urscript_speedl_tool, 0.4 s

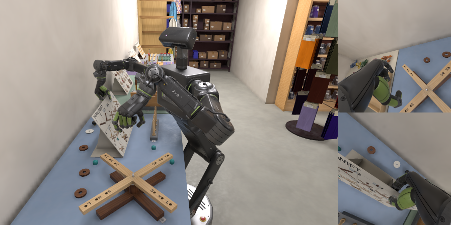R -396 521 1332, 58 81 -1, -81 58 1, 13, tips 15 31 124, 24 59 125, 6 58 126, -10 40 66, -21 39 60. L -142 397 712, 0 100 0, 83 0 56, 38, tips 15 -11 114, 15 -83 115, 6 -43 74, -10 -40 66, -21 -39 59. Base. Camera 772, 1 42 91, 100 -1 0

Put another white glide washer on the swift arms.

speedl(in_tool([0.000, 0.001, 0.000, 0.00, 0.00, 0.00]), a=5) # right
rq_move(241) # right
set_thumb([0.000, 0.013, 0.000]) # right
set_index([0.001, -0.004, 0.000]) # right
set_middle([0.000, 0.008, 0.000]) # right
set_ring([0.000, 0.000, 0.000]) # right
set_little([0.000, 0.000, 0.000]) # right
speedl(in_tool([0.000, 0.000, 0.000, 0.00, 0.00, 0.00]), a=5) # left
rq_move(154) # left
set_thumb([0.000, 0.000, 0.000]) # left
set_index([0.000, 0.000, 0.000]) # left
set_middle([0.000, 0.000, 0.000]) # left
set_ring([0.000, 0.000, 0.000]) # left
set_little([0.000, 0.000, 0.000]) # left
set_base([0.000, 0.000, 0.000])
